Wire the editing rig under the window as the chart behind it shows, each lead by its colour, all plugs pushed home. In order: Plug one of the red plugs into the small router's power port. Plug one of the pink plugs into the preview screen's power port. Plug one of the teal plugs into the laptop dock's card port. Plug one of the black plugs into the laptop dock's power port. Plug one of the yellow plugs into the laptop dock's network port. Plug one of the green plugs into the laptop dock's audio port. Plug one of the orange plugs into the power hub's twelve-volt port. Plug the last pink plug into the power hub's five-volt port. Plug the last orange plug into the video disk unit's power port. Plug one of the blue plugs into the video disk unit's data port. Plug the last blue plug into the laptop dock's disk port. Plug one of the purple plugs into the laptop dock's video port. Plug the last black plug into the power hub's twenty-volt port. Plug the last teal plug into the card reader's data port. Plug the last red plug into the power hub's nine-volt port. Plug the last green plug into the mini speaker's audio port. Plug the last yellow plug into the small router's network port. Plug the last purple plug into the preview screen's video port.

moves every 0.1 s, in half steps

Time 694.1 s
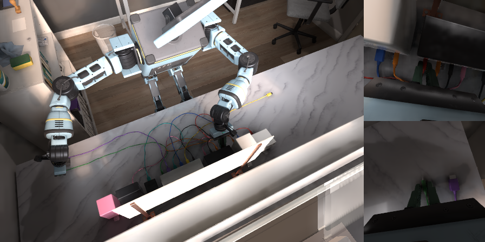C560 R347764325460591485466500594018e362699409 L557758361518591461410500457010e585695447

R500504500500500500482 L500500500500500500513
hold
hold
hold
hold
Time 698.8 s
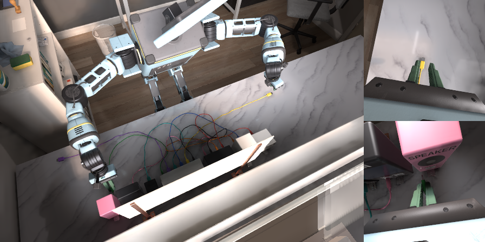C560 R420755302518591462410500457008e379696394 L638747453538591518542500409023e622692519

R471508478
R486504483
R500502484
R509500484
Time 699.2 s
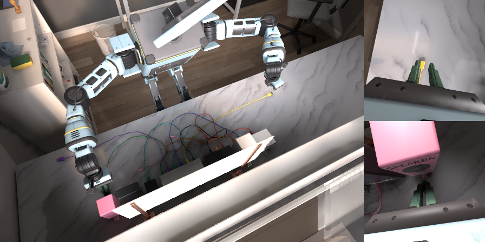C560 R416757298519590462410500457008e382697392 L638747453538591518542500409023e623692519

R507500485
R506498490
R502498494
hold
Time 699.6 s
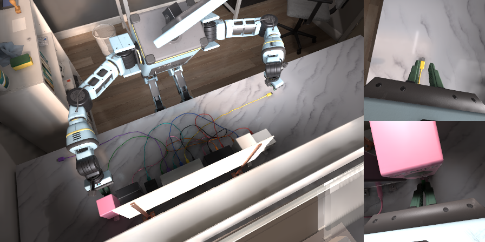C560 R417757297518591462410500457008e384698391 L638747453538591518542500409023e622692519

hold
R506498484 L498512499
R510498477 L497528497500498500500
R507498480 L494552498
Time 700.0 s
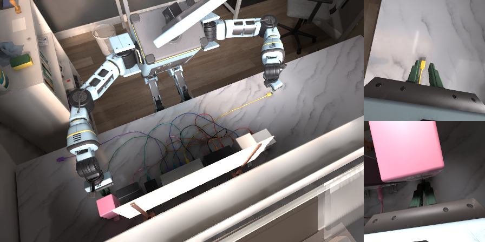C560 R418757295518591464410501457008e387698389 L638751453538591518543500410023e623693519

R506498484 L494570498500498500500
R504498490 L495566496
R500498497 L500550497
L500530500e500504497
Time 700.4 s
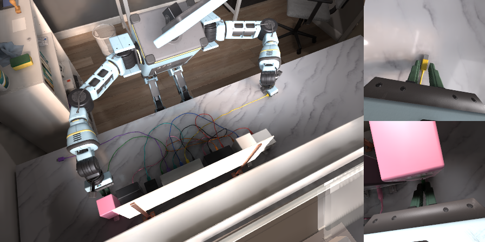C560 R418757295518591462410500457008e386698390 L637763452538590519543500410023e623697517

L500516500e500496497
R503498497
hold
L500502500
hold
R501498496
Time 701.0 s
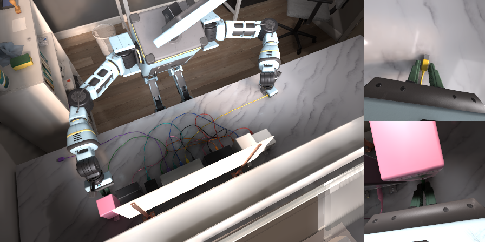C560 R418757295518591462410500457008e386698390 L637764453538590519543500410023e623696516

R505498491
R507498485
R509498481
R508498478
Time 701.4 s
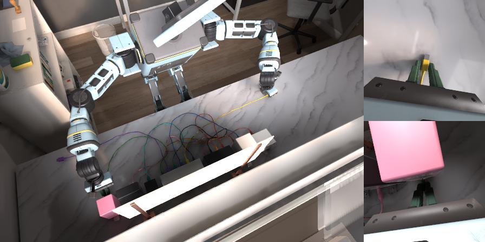C560 R418757295518591464410501457008e387698389 L637764453538591518543500410023e623696516

hold
hold
R505498485
R504498490
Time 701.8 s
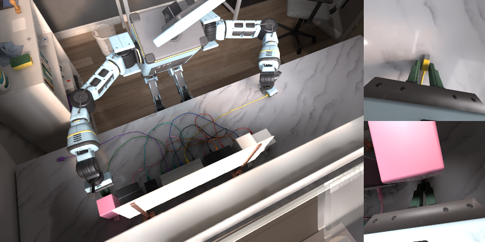C560 R418757295518592464410501457008e388698389 L637764453538591518543500410023e623696516

R504498493
hold
R505498491
hold
hold
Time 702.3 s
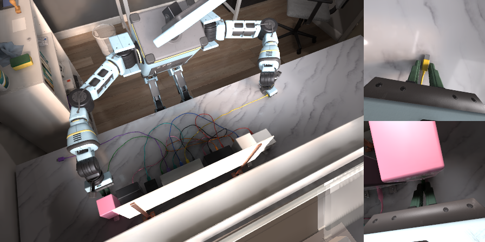C560 R418757295518591463410500457008e386698389 L637764453538591519543500410023e623696516

R502502494488500495500
R503504497481500491500
R503504497485500493500
R504502493
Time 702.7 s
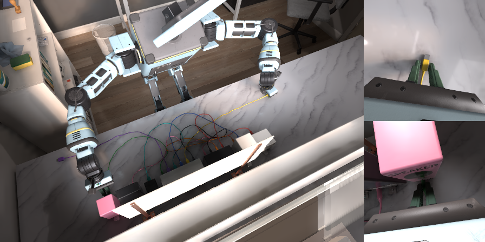C560 R418757295521587455410500457008e381699392 L637764453538591519543500410023e623696516

R506500490
R507500485
R507502485
hold
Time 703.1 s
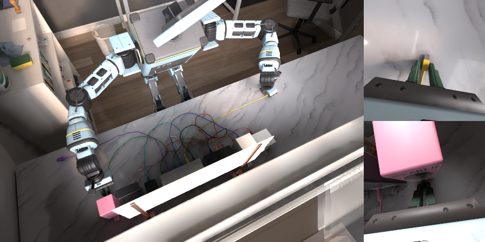C560 R418757295521587456410500457008e383699392 L637764453538591518543500410023e623696516

R504502493
R501502498
hold
hold
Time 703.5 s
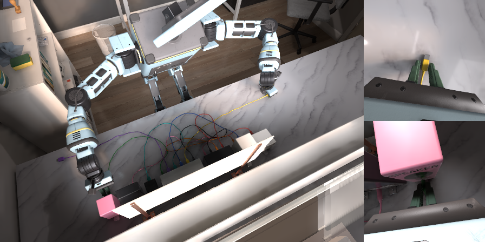C560 R418757295521587455410500457008e382699392 L637764453538591519543500410023e623696516

R501500498506500502500
R500498500515500507500
R500496500521500510500
R501496498521500510500
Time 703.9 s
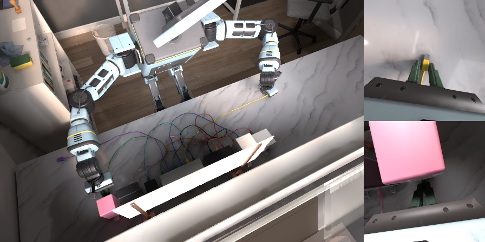C560 R418757295517592466410500457008e387698389 L637764453538591519543500410022e623696516

R501498496513500506500
R504496493
R505496488
R506496484
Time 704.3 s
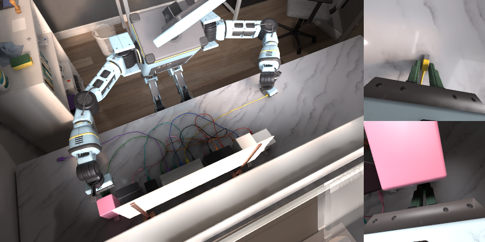C560 R418757295515594471410501457008e393698386 L637764453538591518543500410023e623696516

R506496484
R505496485
R502496491
R500496497e485488505
